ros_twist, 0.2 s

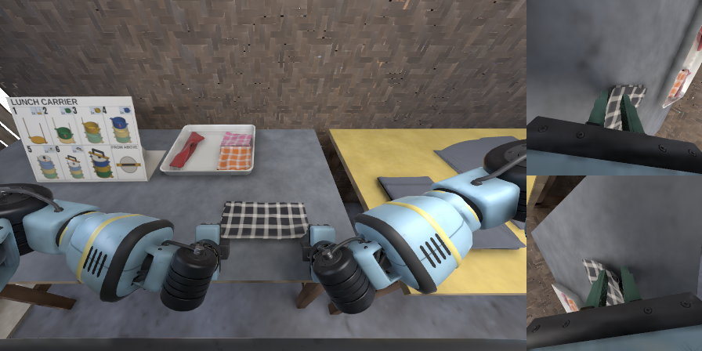R 411 -132 833, 65 -3 -76, -76 0 -65, 22. L 415 127 833, 65 4 -76, 76 0 65, 22. Base. Head 0 46. Camera 197 0 1305, 70 0 -72, 0 -100 0

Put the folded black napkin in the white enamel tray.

right_twist: {linear: {x: -0.005, y: 0.003, z: 0.039}, angular: {x: -0.07, y: 0.36, z: -0.06}}
right_gripper: {position: 0.022}
left_twist: {linear: {x: -0.004, y: -0.001, z: 0.041}, angular: {x: 0.03, y: 0.38, z: 0.05}}
left_gripper: {position: 0.023}
cmd_vel: {linear: {x: 0.000, y: 0.000}, angular: {z: 0.00}}
head: {pan: 0.00, tilt: 0.00}
